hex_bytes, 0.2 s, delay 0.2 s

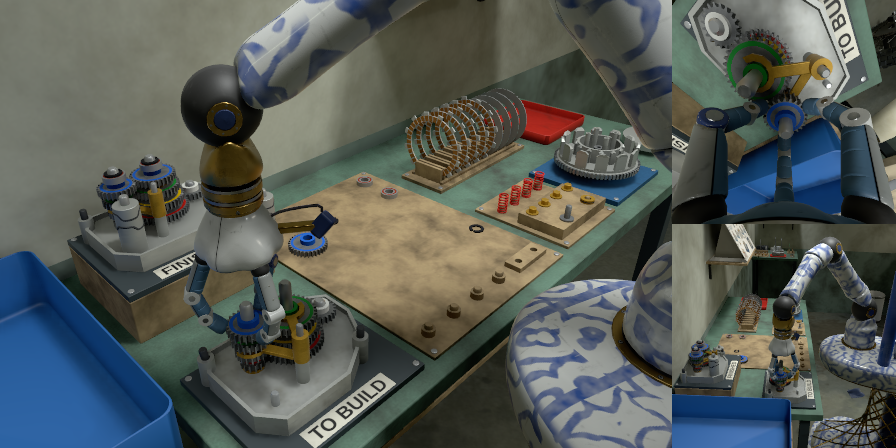R -112 432 519, -1 100 1, -36 0 -93, 45, tips 0 -29 146, 27 16 146, -26 16 146. Base. Camera 528, -1 51 86, 100 3 0

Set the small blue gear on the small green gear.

7FF7F0705800800800AA78007F47F77F67FA80380C7FA802800800800
